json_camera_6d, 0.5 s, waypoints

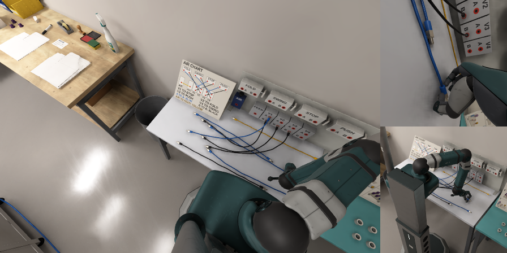R 595 288 971, 45 58 68, 43 -81 40, 10, tips 17 29 106, 18 65 107, 6 44 74. Base. Camera 1846, 0 -44 -90
{"arm": {"position": [0.595, 0.288, 0.971], "rotation": [-0.782, -0.114, 0.613, 0.430, -0.810, 0.398], "gripper": 0.010, "thumb": [0.017, 0.029, 0.106], "index": [0.018, 0.065, 0.107], "middle": [0.006, 0.044, 0.074]}, "base": [0.000, 0.000, 0.000]}

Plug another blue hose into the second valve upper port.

{"arm": {"position": [0.594, 0.289, 0.973], "rotation": [-0.783, -0.113, 0.611, 0.430, -0.808, 0.402], "gripper": 0.003, "thumb": [0.017, 0.034, 0.106], "index": [0.018, 0.060, 0.108], "middle": [0.006, 0.044, 0.074]}, "base": [0.000, 0.000, 0.000]}
